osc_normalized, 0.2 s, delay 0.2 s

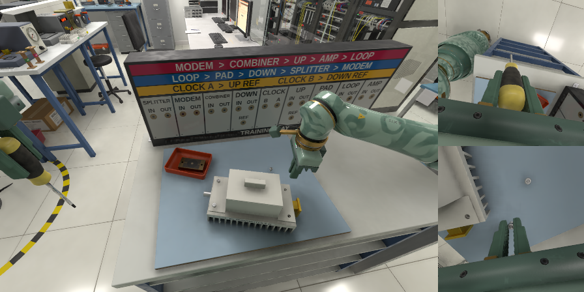R 457 -271 68, 0 1 -100, 97 -26 0, 10. L 394 291 265, -1 0 -100, 100 4 -1, 29. Base. Head -7 44. Camera 161 -10 492, 71 -9 -70, -12 -99 0

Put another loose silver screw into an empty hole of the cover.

[-0.234, 0.131, 0.030, 0.000, 0.000, 0.000, 1.00, 0.000, 0.000, 0.000, 0.000, 0.000, 0.000, 1.00, 0.000, 0.000, 0.000, 0.000, 0.000]
